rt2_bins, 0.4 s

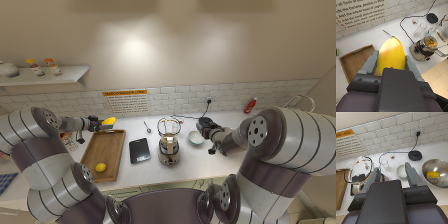R 422 -262 1373, 88 0 -47, 0 -100 -1, 71. L 522 328 1337, 58 -42 -70, -59 -81 0, 72. Base. Head -6 43. Camera 25 -9 1871, 73 -7 -68, -10 -99 0

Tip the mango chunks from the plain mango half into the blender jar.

0 128 128 128 128 128 128 62 128 128 128 128 128 128 69 128 32 128 128 128
